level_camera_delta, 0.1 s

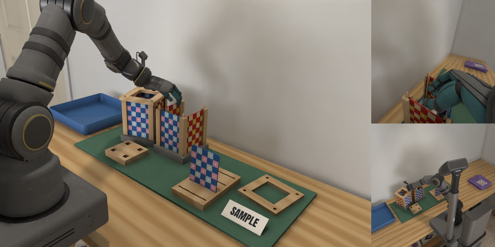R -28 373 1008, 39 79 48, 82 -6 -57, 18, tips 13 24 105, 18 55 106, 4 55 106. Base. Camera 559, 1 41 91, 100 -3 0

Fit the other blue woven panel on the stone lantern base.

R513495494516482494501t500500500i500500500m500500500 B500500500
